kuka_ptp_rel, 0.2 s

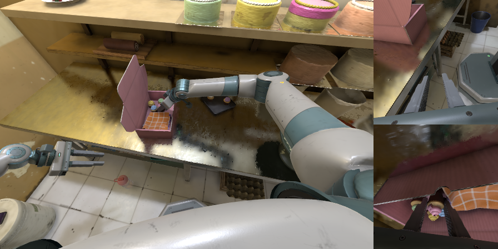R joints 72 25 -95 91 55 -43 31, 712 21 49, 41 45 -79, -74 68 0, 41. L joints 32 78 -63 109 -61 45 -80, 445 335 38, 10 -70 -70, -99 -14 0, 33. Torso joints 766. Base. Head -12 54. Camera 127 -12 661, 57 -12 -81, -20 -98 0

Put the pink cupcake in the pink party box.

R: PTP_REL {A1 0.07, A2 -0.35, A3 -1.03, A4 -0.68, A5 -0.24, A6 1.01, A7 0.47}
R: GRIP(40.7)
